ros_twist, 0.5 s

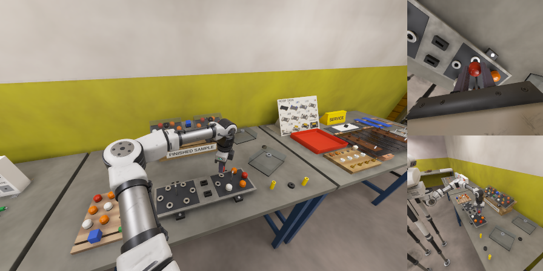R 687 -251 95, 1 1 -100, 76 -64 0, 26. Base. Camera 256 -26 583, 81 -25 -53, -29 -96 0

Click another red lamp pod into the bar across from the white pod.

twist: {linear: {x: 0.000, y: -0.001, z: -0.051}, angular: {x: 0.00, y: 0.00, z: 0.00}}
gripper: {position: 0.016}
cmd_vel: {linear: {x: 0.000, y: 0.000}, angular: {z: 0.000}}
